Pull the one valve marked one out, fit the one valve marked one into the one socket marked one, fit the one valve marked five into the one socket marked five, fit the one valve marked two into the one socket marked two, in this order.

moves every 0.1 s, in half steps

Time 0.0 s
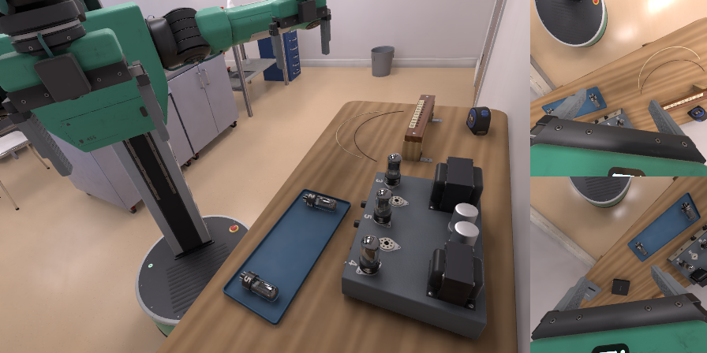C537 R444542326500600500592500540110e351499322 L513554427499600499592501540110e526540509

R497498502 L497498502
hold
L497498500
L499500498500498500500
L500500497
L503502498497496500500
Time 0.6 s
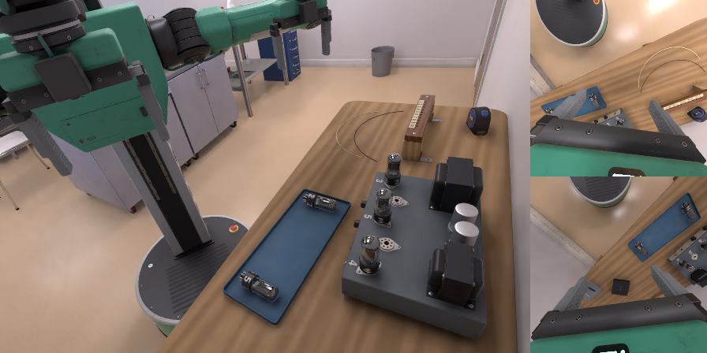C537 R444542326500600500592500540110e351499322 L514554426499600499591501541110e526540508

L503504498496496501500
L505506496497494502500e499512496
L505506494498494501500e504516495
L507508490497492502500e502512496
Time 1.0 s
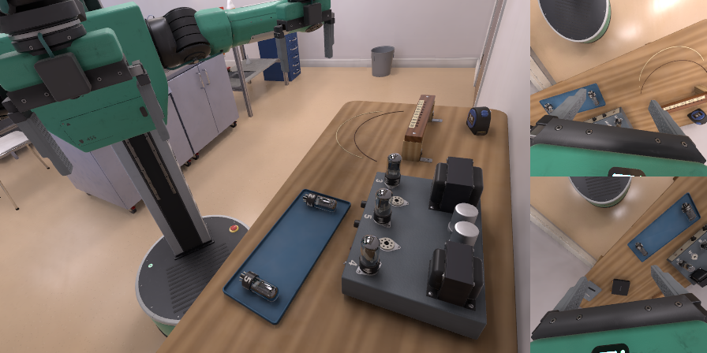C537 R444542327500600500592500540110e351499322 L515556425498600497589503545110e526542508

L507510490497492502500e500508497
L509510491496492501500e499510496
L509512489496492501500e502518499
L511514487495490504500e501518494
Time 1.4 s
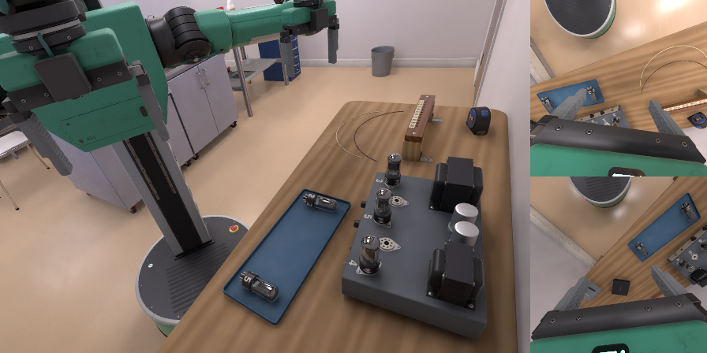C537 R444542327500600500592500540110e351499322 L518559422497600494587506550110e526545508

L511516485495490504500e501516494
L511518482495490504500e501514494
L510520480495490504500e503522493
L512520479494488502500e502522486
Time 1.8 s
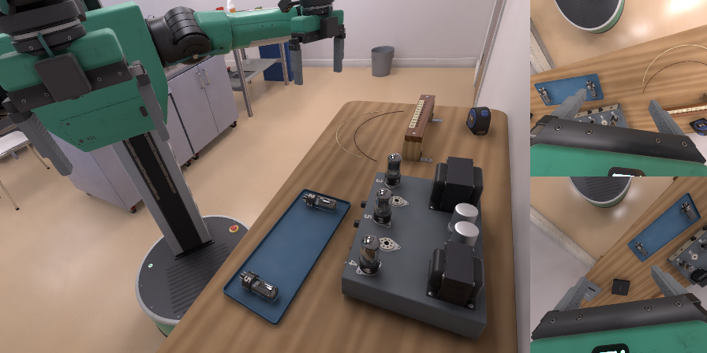C537 R444542327500600500592500540110e351499322 L521563418494599490582510556110e526549507

L512522476494488502500e503522490
L510522473492490503500e503520483
L509524471494490505500e504524482
L509524469495490504500e505524479
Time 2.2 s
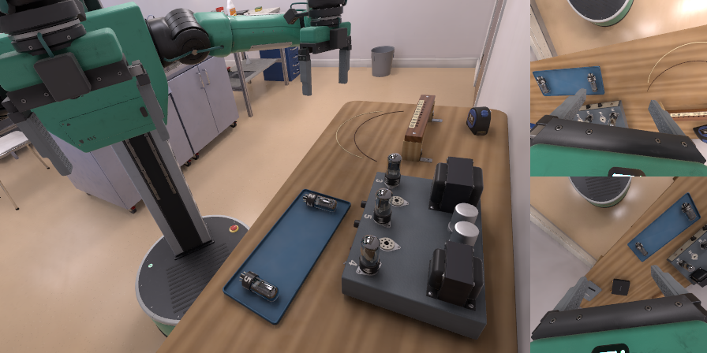C537 R444542327500600500592500540110e351499322 L523569412492599486577515562110e527554504

L508526467495490504500e505522476
L507524463494490502500e507516475
L506526461496492501500e508518474
L504524458496492501500e509516469
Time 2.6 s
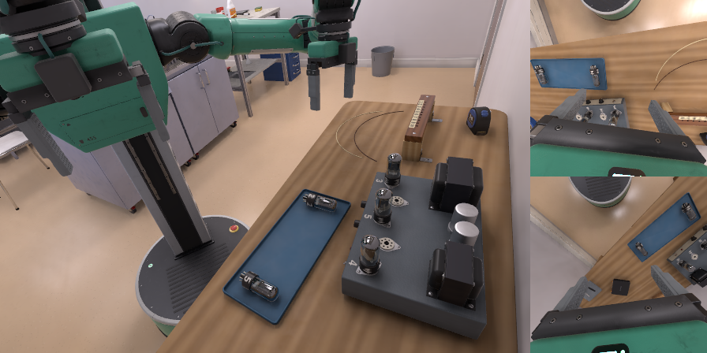C537 R444542326500600500592500540110e351499322 L525575404492598483573518566110e528558499

L503524456496492501500e508518467
L501524454494494499500e507518465
L500522453494496499500e509514464
L499520451496496498500e511510460
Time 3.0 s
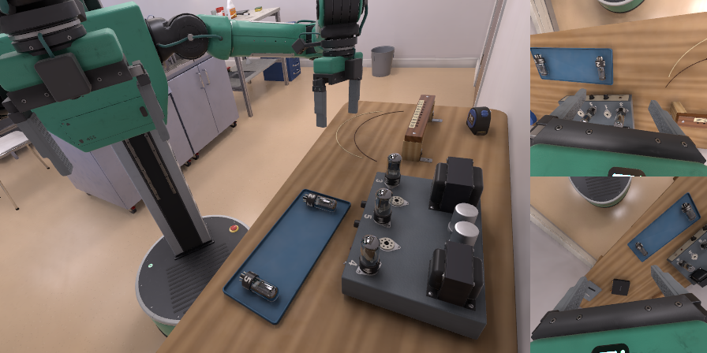C537 R444542327500600500592500540110e351499322 L526580394492598480570520568110e530561492

L499518451496494498500e511506460
L498516450496494498500e509506459
L499516451496496495500e509504459
L498514450498498494500e511500457
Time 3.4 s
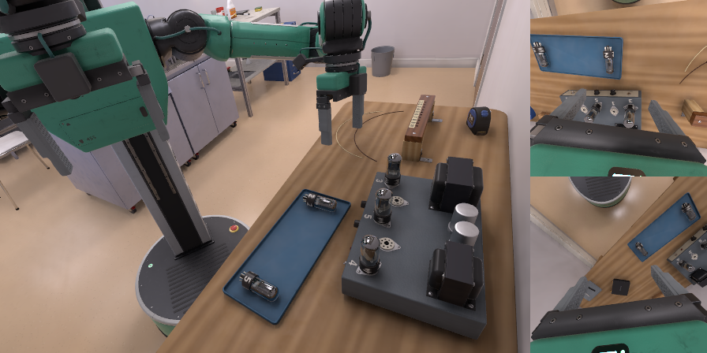C537 R444542326500600500592500540110e351499322 L526584383495597478568519570110e532562484

L498512452497498492500e510498456
L498508452497498492500e509496459
L499506454497498492500e509492461
L500504456497498492500e508488460
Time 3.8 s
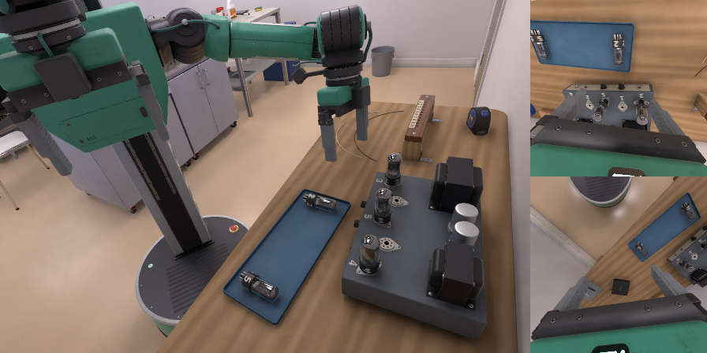C537 R444542326500600500592500540110e351499322 L526586372501597477568516571110e534560475

L499504458497498490500e509484464
L501502460497498490500e507484463
L503498463497498490500e507484465
L504496468497498490500e506480468
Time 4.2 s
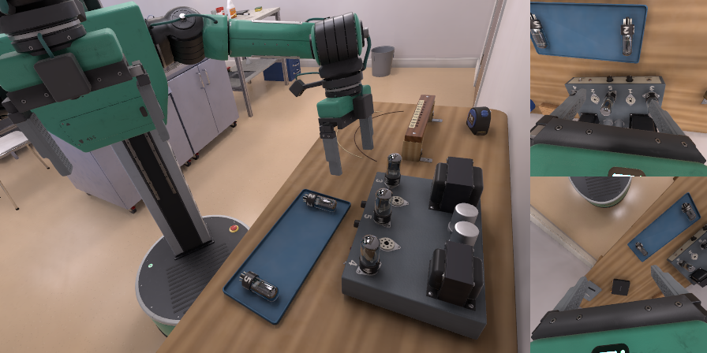C537 R444542326500600500592500540110e351499322 L527587364508597476568512572110e536557468

L505496469499498488500e506480468
L506496471499498488500e505482469
L506494474499500488500e504480472
L508494477497500490500e504480478
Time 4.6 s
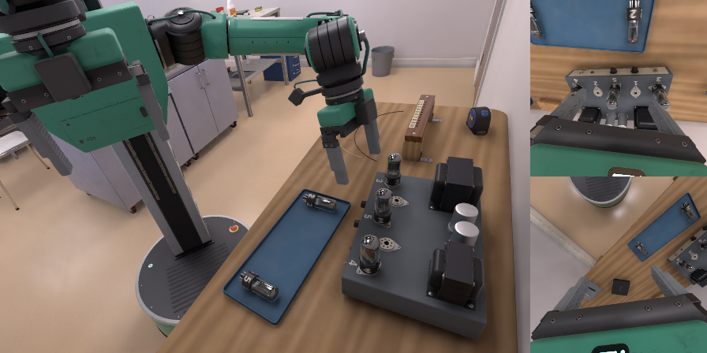C537 R444542326500600500592500540110e351499322 L529586358516596476569507572110e537552462

L508492480499498491500e502484476
L507492483499498491500e502484479
L508492484499498491500e503480483
L508492487499500491500e501482482
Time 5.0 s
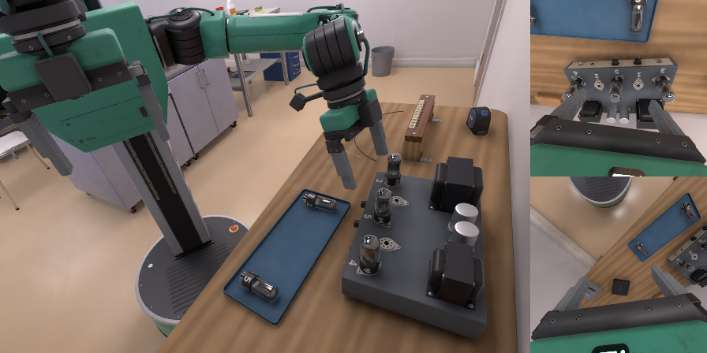C537 R444542326500600500592500540110e351499322 L531585354522594475568503573110e538548459

L506492488500500493500e501488484
L506494491500500493500e501490487
L504494492498498494500e501488492
L502494496e500492490
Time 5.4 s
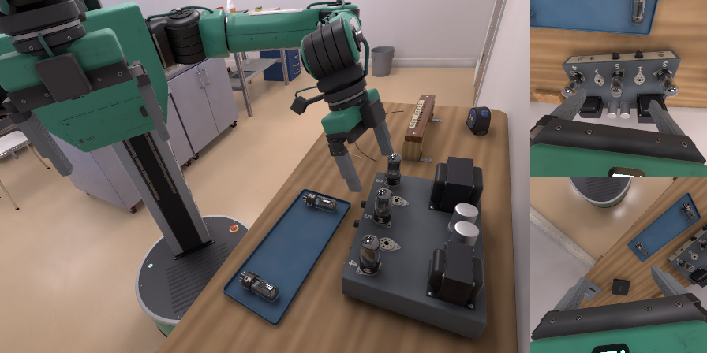C537 R444542326500600500592500540110e351499322 L533585352527593475568501574110e538545457

L500494497e500498493
L500496500500500497500e500498493
hold
hold
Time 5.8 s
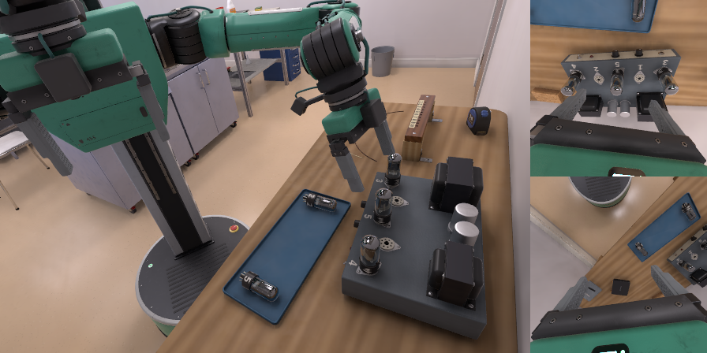C537 R444542326500600500592500540110e351499322 L533584351528593475567500574110e538544456

hold
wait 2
L494494502
hold
hold
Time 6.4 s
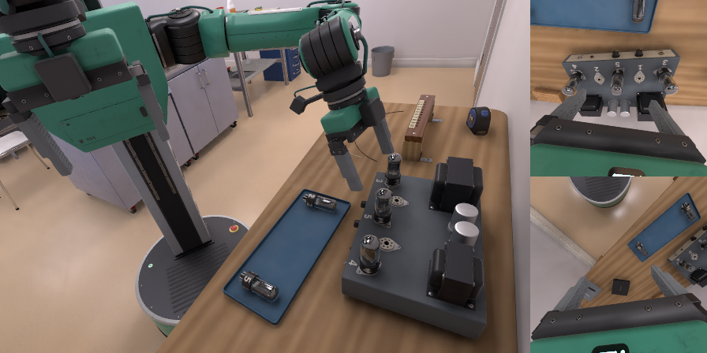C537 R444542326500600500592500540110e351499322 L533584352528593475568500574110e538544456

hold
L498510497498492497460
L499526491495484494460
L501542487494482492460
